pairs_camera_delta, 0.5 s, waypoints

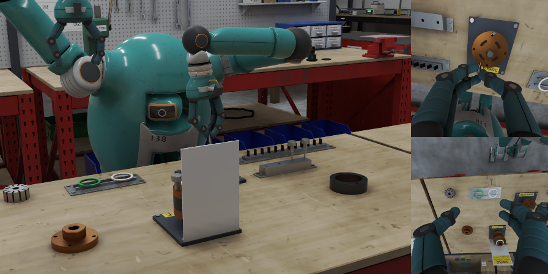R -308 -187 1315, 2 97 25, 89 -13 43, 72, tips 0 -45 146, 12 44 146, -12 44 146. L 6 -14 1408, 12 96 26, -85 23 -47, 0, tips 0 5 144, 12 -9 146, -12 -4 144. Base. Camera 1320, -2 -97 -26

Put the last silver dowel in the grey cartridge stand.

R: position x=+0 y=+0 z=+0 rotation rx=+0.1 ry=+0.0 rz=+0.0 grip=+1 thumb thumb_x=+0 thumb_y=+0 thumb_z=+0 index index_x=+0 index_y=-1 index_z=+0 middle middle_x=+0 middle_y=-1 middle_z=+0 | L: position x=-8 y=+15 z=+4 rotation rx=+0.0 ry=+3.9 rz=+1.0 thumb thumb_x=+0 thumb_y=-7 thumb_z=-4 index index_x=+0 index_y=+10 index_z=-4 middle middle_x=+0 middle_y=+3 middle_z=-1 | base forward=+0 left=+0 turn_left=+0.0
